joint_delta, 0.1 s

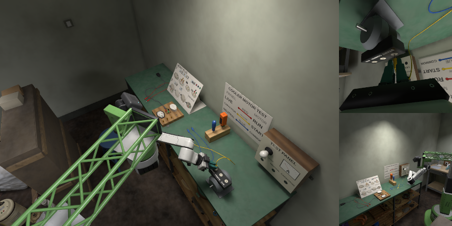R joints -57 60 112 136 -31 -53 -32, 639 -229 177, 41 -64 -64, 84 54 -1, 11. Torso joints 522. Base. Camera 25 -433 1336, 54 44 -72, 54 -84 -10

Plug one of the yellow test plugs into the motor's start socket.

R498497508494506507501489
